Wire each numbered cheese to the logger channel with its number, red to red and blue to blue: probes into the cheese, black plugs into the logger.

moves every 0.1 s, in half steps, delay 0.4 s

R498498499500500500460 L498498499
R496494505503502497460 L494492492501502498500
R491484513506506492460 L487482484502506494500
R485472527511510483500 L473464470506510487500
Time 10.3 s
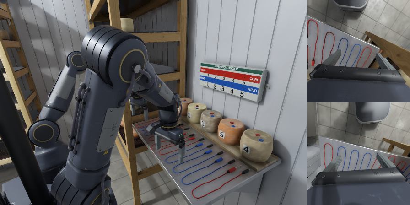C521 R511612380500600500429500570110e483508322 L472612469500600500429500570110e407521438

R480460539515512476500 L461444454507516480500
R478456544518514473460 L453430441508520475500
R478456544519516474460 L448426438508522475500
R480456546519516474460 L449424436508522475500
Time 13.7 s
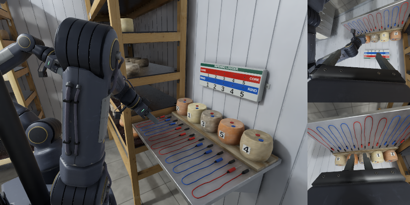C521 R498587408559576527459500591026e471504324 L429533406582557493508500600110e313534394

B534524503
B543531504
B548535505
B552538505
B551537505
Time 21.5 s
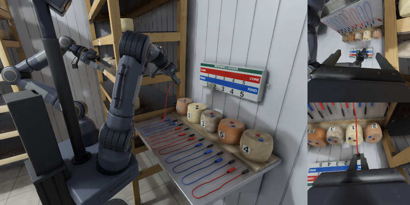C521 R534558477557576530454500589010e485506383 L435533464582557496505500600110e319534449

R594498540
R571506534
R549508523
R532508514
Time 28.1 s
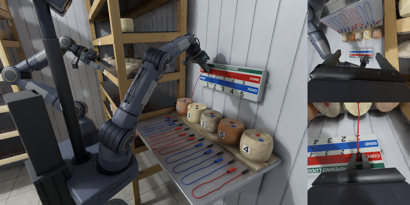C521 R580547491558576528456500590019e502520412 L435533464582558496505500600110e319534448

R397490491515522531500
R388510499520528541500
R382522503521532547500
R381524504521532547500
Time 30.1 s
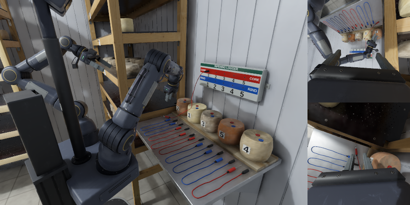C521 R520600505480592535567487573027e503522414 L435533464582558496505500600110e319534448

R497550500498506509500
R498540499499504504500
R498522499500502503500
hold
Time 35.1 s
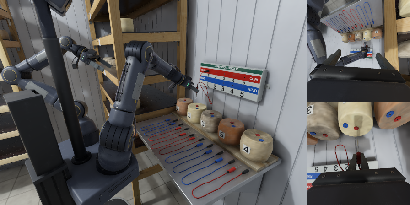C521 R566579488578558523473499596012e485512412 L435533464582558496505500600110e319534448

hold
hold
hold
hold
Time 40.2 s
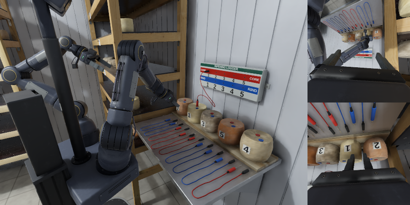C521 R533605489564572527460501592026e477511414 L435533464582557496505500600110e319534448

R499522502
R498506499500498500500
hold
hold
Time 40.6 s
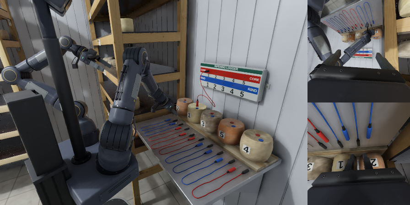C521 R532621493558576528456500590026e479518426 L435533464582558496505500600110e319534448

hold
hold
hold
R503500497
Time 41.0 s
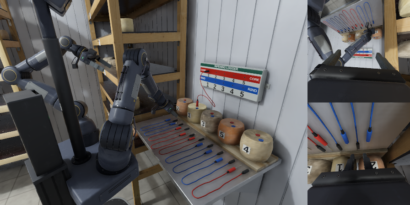C521 R532623493558577529456500590026e478519428 L435533464582558496505500600110e319534448

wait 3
R500508497
R500522497
R497532497e495516525
R497534497e491518526
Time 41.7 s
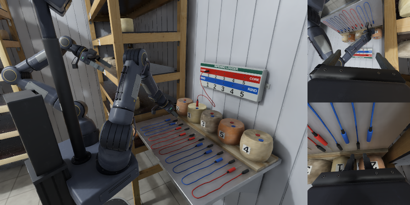C521 R532623493558577529456500590026e479519428 L435533464582558496505500600110e319534448

R500532497501502498500e488520527
R500528497
R500516497
R500504497
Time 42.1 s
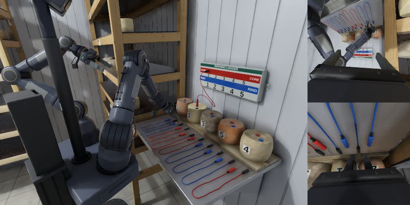C521 R532628493558577529456500590026e478521431 L435533464582558496505500600110e319534448

R500500497500500500474
hold
hold
hold
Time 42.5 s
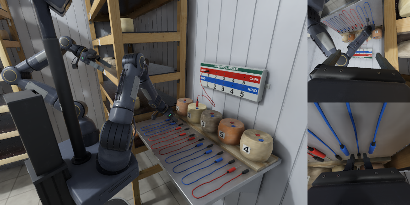C521 R532632493559576528456500590026e476524436 L435533464582557496505500600110e319534448

hold
hold
hold
hold
R497484497
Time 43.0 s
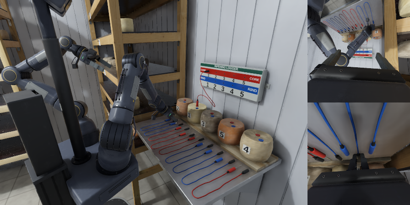C521 R532632493559576528456500590011e475524436 L435533464582557496505500600110e319534448

R495466496
R495434490
R496414481
R498400475
R505396470
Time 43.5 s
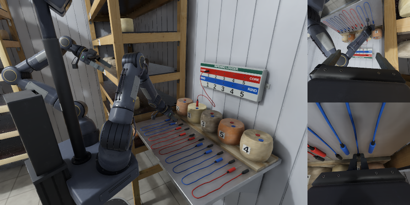C521 R531630493558576528456500590011e476524435 L435533464582558496505500600110e319534448

R509396468
R510394467
R509396468
R510396469
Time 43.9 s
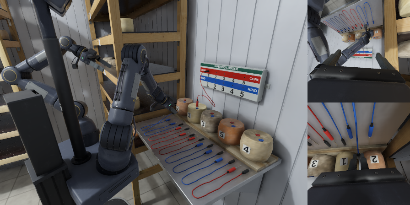C521 R531613489558576529456500590011e478515421 L435533464582557496505500600110e319534449

R510396469
R510400469499500502500
R509398468
R513396469
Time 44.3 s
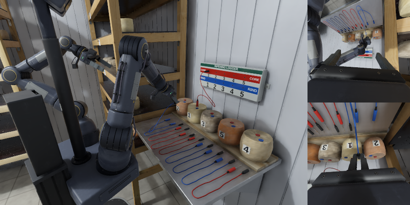C521 R532591483558576529456500590011e481508403 L435533464582557496505500600110e319534449

R530406481
R549420495
R571456515
R581490532
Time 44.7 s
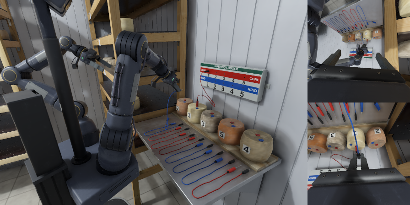C521 R534570477558577528456500590011e482505388 L435533464582557496505500600110e319534449

R577508536
R569508533
R560508528
R557506525
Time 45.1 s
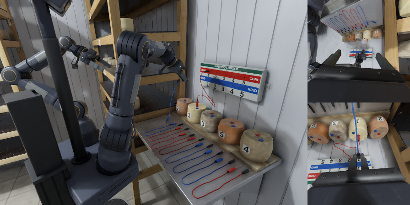C521 R545557477557577528456500590011e483506386 L435533463582557496505500600110e319534448

R557506525
R554506520
R540506505
R526504491
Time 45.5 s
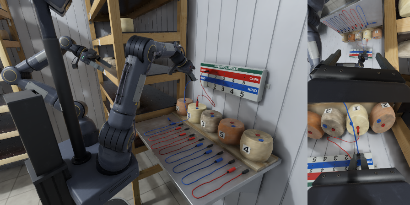C521 R560559484558577528456500590011e488509398 L435533464582558496505500600110e319534448

R510500488
R502498491
hold
hold
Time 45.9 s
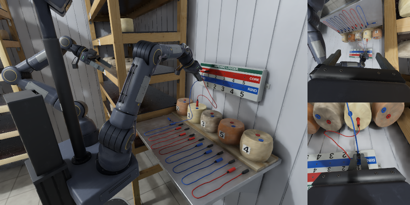C521 R570561487558577528456500590011e493513405 L435533464582558496505500600110e319534448

hold
hold
hold
R505498504500502500500
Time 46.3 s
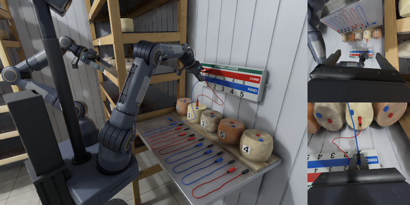C521 R571561486558577528456500590011e494513404 L435533464582558496505500600110e319534448

R513498509
R519500511
R522500508501500498500
R520498507
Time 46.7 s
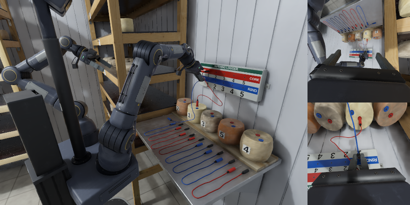C521 R571561486558577528456500590011e494513404 L435533464582558496505500600110e319534448

R519498506
R518498507
R519498508
R522498511
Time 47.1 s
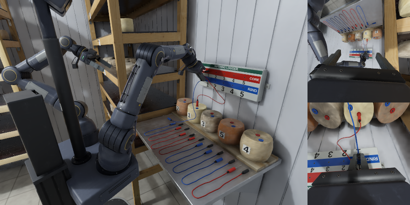C521 R575561489558576528457500590011e496515407 L435533464582558496505500600110e319534448

R527500512
R530500515
R531500516
R532498514
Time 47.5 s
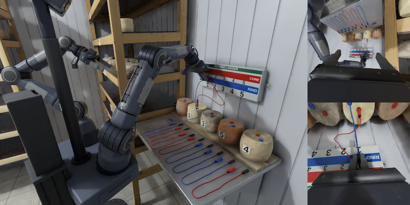C521 R578561490558577527457500590011e498517410 L435533463582557496505500600110e319534448

R527498512
R510500503
R493500496
R491500495
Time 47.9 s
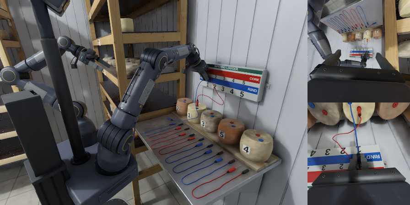C521 R580561491556578526457501590012e500520413 L434532463582557496505500600110e319534448

hold
hold
R493498496
R493498496499500502510
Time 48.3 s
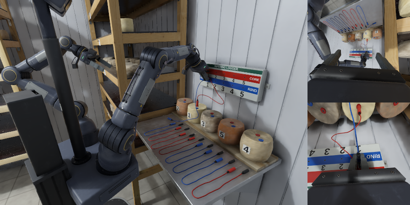C521 R580561491559576528457500590011e499519412 L435533464582558496505500600110e320534448

R493498496499500502508
hold
hold
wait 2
R498500499
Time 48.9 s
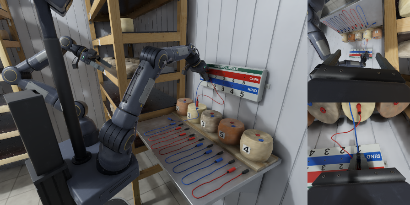C521 R580561491559576528457500590011e499518411 L435533464582558496505500600110e319534448

hold
hold
hold
hold
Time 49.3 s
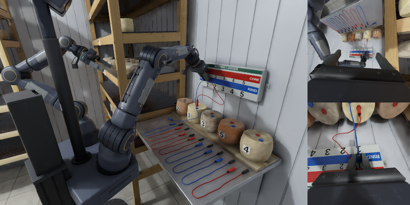C521 R579561490558576528457500590019e499518411 L435533464582558496505500600110e319534448

R490486494
R477474491502500501507
R449466483505506510500
R422470481512514520500
R399488483518522534500
R388510489522528545500
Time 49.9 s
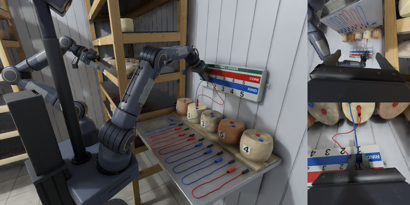C521 R579560490558577528457500590019e498518411 L435533464582558496505500600110e319534448

R386522492524530549500
R386524495524532552500
R388534499524534555500
R400548504520536557500
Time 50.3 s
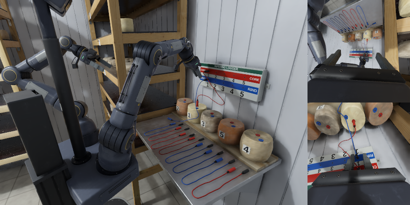C521 R564555487550582529466488593026e493513404 L435533464582558496505500600110e319534448

R420570514515538557500
R443586520509536555500
R467598527504534554500
R477600530501532551500
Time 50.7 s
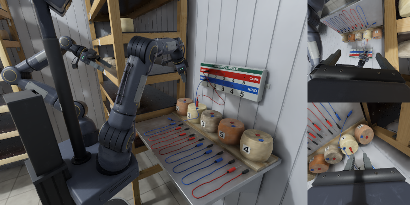C521 R541561487526590535497464593026e490509396 L435533464582558496505500600110e320534449

R481604531500532550500
R483598530501530548500
R482600527500528547500
R485594524501526543500
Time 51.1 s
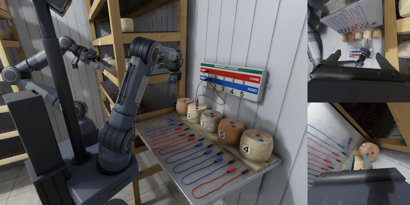C521 R528577491500592539535464586026e493511399 L435533464582558496505500600110e319534448

R489580517500520531500
R492568509499514523500
R493560505500510516500
R496558502500508513500
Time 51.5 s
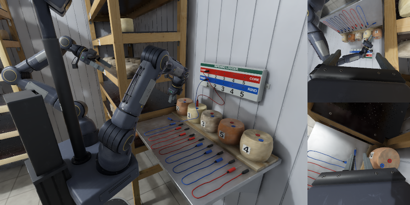C521 R524599497476588541563482575026e502519410 L435533464582558496505500600110e319534448

R497550500499506510500
R498538499499502507500
R498520499
hold
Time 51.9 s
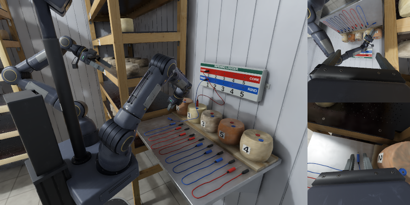C521 R522614500465583544574495567026e509527415 L435533464582558496505500600110e319534448

hold
hold
hold
R497510497
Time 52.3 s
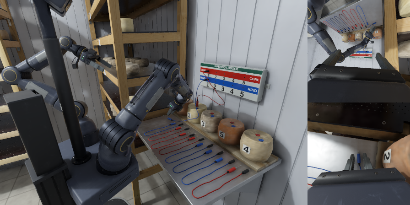C521 R522623501461581544576500566026e512532418 L435533464582558496505500600110e319534448

R495522496
R495532496
R497536497498502499500
R497536497
R498528499500500500500
R498516499
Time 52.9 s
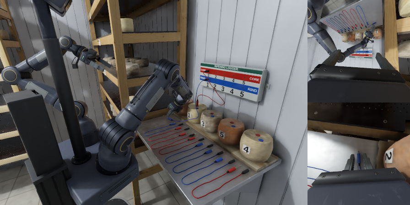C521 R522625501462581544575500566026e513533418 L435533464582558496505500600110e319534448

hold
hold
R500500497500500500474
hold
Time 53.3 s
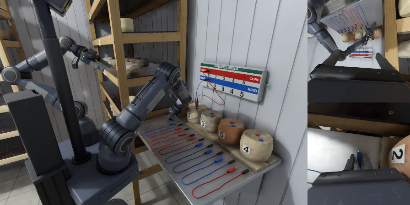C521 R521632500462582544576500565026e515536420 L435533464582558496505500600110e319534448

hold
hold
hold
hold
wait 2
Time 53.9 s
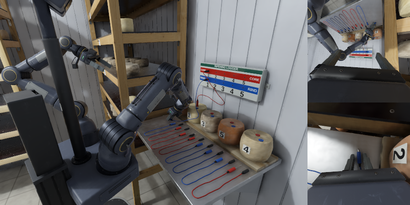C521 R521633500462581544576500565024e515536420 L435533464582558496505500600110e319534448

R498484499
R500464497498500496500
R505436491500494482500
R509418484500486466500
R515414476499480449500
R520418470498476438500
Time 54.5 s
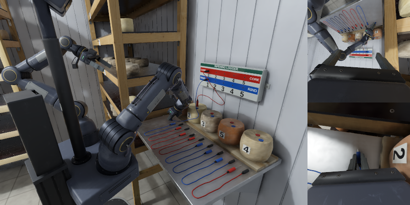C521 R521632500462581544576500565012e515536420 L435533464582558496505500600110e319534448

R523422467497472429500
R526426467495472428500
R535428464490472428500
R545436462484474432500
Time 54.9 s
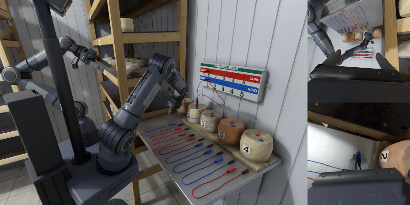C521 R523617498477588541568485571012e505524415 L435533464582558496505500600110e319534448

R561442460476474432500e448478487
R569448456470474433500e453484497
R574450456466476435500
R577452458465478433500
